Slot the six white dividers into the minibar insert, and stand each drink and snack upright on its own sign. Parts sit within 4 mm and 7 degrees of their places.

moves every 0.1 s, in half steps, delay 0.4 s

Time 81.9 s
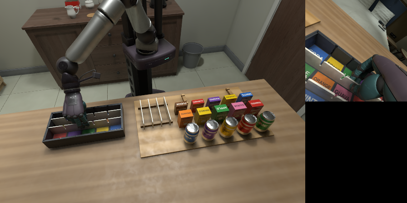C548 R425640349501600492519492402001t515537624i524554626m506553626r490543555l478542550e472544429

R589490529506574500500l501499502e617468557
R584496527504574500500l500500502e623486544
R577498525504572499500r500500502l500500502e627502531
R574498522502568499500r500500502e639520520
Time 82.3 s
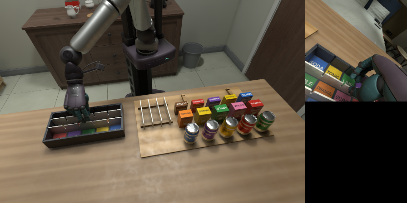C548 R431630351500600492509492401016t515531624i524562625m506562625r490542558l478541553e480537436

R574500522502568499500r500500502e660548507
R578500523504574499500r500500502l501500502
R585498524504582499500r500500502
R592494526504586499500
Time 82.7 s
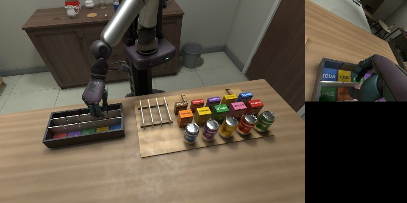C548 R446629356499600496466496406018t515530624i524563625m506563626r490541562l478540556e500533445

R595496527502586499500
R594504531502580499500
R592514530503570497500l500499501
R572526525503548497500
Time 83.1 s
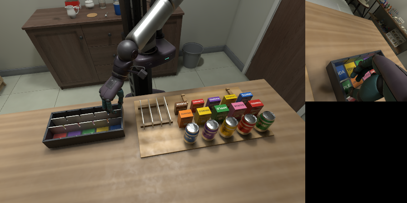C548 R460629360499600498429498430018t515530624i524563625m506563626r490541565l479540559e531546445

R547532516504526499500e532554504
R523526508
hold
hold
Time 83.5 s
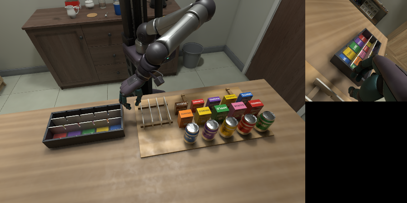C548 R477629365499600499404499471018t515530624i524563625m506563626r490541566l479539559e554568447

hold
hold
hold
hold
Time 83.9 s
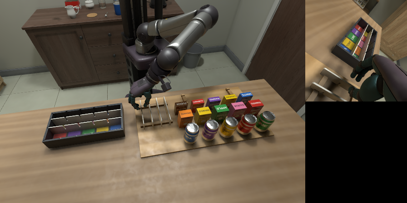C548 R483633367500600500402500483018t515530624i524563625m506563626r490540566l479539560e559575448

R496500500
hold
R496502500
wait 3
R493514505t500503500i500496500m500496500
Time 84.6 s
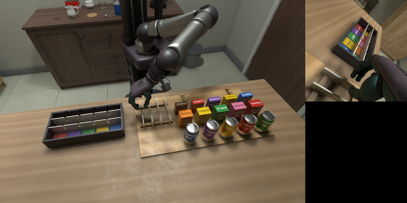C548 R483634366500600500402500483018t515530624i524563625m506563626r490540566l479539560e558575448

R493530509497498499500t500505500i500495500m500495500
R493534509i500495500m500495500
R496528506t500504500i500495500m500494500
R496518501500498500500t500504500i500495500m500494500
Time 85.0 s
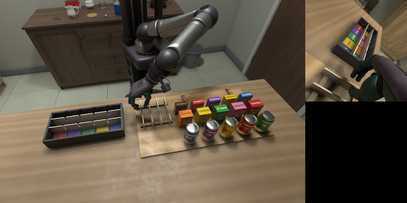C548 R483634366500600500402500482018t515530624i524563625m506563626r490540566l479539560e558575448

Rt500504500i500494500m500494500
R498504501t500504500i500494500m500496500
Rt500501499i499499499m500499499
Rt501506498i499498498m500497498r500500499l500501499
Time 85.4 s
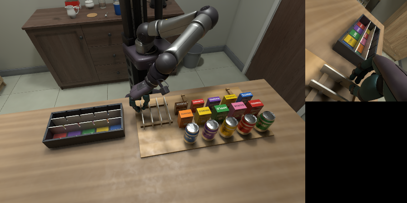C548 R482639368500600499402500482006t515536624i524557626m506556626r490540566l479539560e559576448

Rt501509497i499498498r500500497l501500497
Ri499497499m500496498l501500497
R498496501r500500497l501501497
R498482501i499496499r500500497l501501497
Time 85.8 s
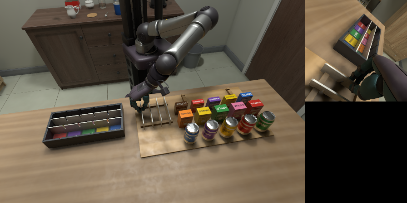C548 R482640367500600499402500481001t515537624i524553626m506553626r490540566l479539560e559577448

R496460500
R486432497r500500497l500500498
R467412494
R428420486501500502500r500501497l500500498e461464466
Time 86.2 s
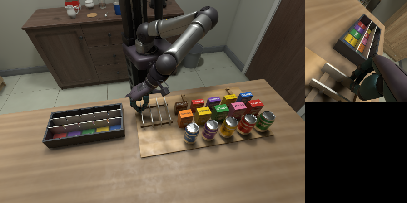C548 R482640367500600499402500481000t515538624i524553625m506553625r490540562l479540556e559577448

R390442477e445470438
R363470471503500503500e433480419
R354486468504498505500r499501498l500501499e424484412
R352496469e418490412
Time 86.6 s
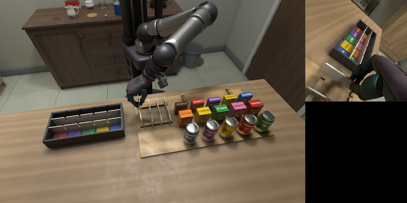C548 R479628367500600499402500481000t515538624i524553625m506552625r490540559l479540554e557572448

R352498469502498506500
R352498469502498506500i499497499r500501499l500501499
R352498469502498506500
R353500471502498506500
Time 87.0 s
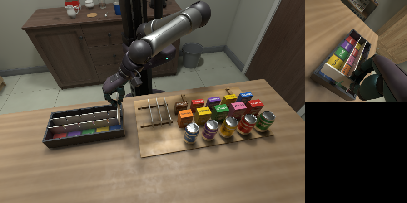C548 R456623362498600502402498480000t515538624i524553625m506552625r490542557l479540552e546567436

R354500470502500506500e393518433
R366500472502500506500e396524440
R380502475e405524452
R413512483
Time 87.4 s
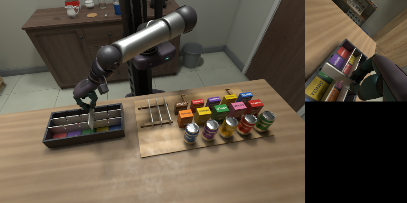C548 R430623356495600504402496479000t515538624i524553626m506552625r490542556l478542551e529566421

R447520491
R477516496
R491506499
hold
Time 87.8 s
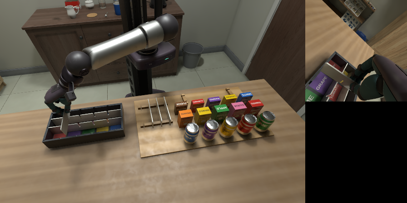C548 R406623351493600506402494479000t515538624i524553626m506552625r490543556l478542551e510569411

hold
hold
hold
hold
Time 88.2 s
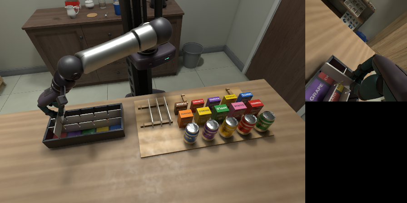C548 R402626350493600506402494479000t515538624i524553626m506552625r490543556l478542551e504571408

R501498504
R502498506
hold
hold
R501498502
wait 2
R500498504496498500500
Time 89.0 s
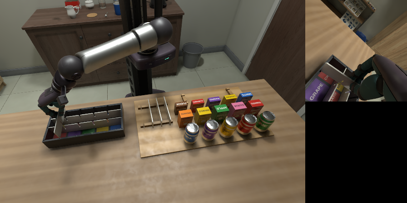C548 R402626351492600505402494479000t515538624i524553626m506552625r490543556l478542551e504571408

R499500507493498499500
hold
hold
R501498502499500498500
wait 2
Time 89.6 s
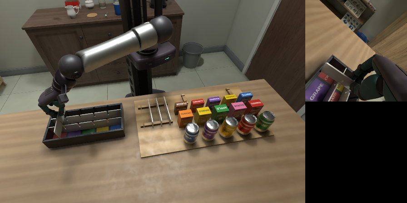C548 R402626351493600503403494478000t515538624i524553626m506552625r490543556l478542551e504570409

R499504503
R499510503497500499500
R498512501
R500512500
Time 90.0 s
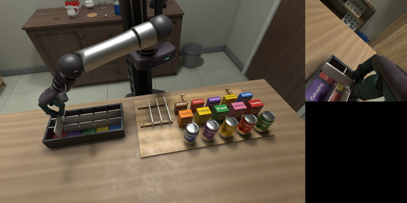C548 R402626351494600502403494478000t515538624i524553626m506552625r490543556l478542551e504570409

R499518503494500500500
R499524507491500499500
R501520508491500499500
hold
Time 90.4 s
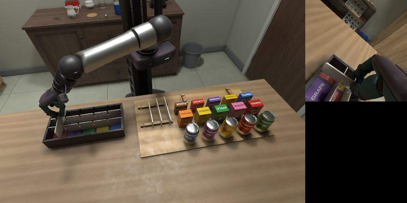C548 R402628351494600502402495478000t515538624i524553626m506552625r490543556l478542551e504570409

hold
hold
R499498503t499507498r500501500
hold
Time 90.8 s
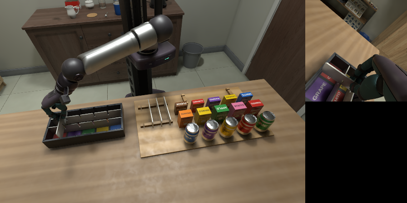C548 R402632351495600497402494479000t515538624i524553626m506552625r490543556l478542551e504570409

hold
R499512503497500499500
R499526503
R500538504497500499500
R501540504
R501532502498500501500
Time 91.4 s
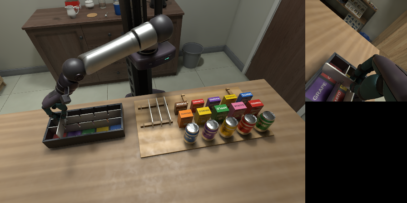C548 R402632351495600497403494479000t514538624i523553626m506552625r490543556l478542551e505569409

R499522503498500501500
hold
hold
hold
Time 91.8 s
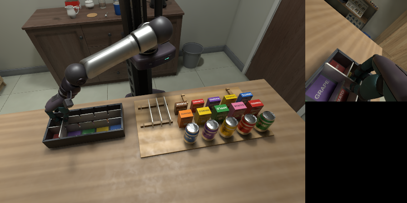C548 R402638351495600496402494479000t514538624i523553626m506552625r490543556l478542551e504571408

R501498502t500506498i500498499m500497499
R501494502t500502500i500499500m500499500
R501478502t500499500i500501500m500501500
R501456502t500497500i500503500m500503500
R506424504t500495500i500505500m500505500e506474515
R517404504500496500500t500491500i500509500m500510500r500498504l500498504e512462525
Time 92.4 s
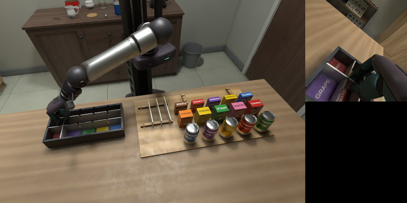C548 R401640351495600495402494479000t514538624i524553626m507552625r490543556l478542551e504572408

R551418510499476498500t500495500r500499503l500499503e530436548
R585448513499452498500r500498507l501498506
R598478515502430499500m500501500r500499504
R591492513502418499500r500500504l500500503
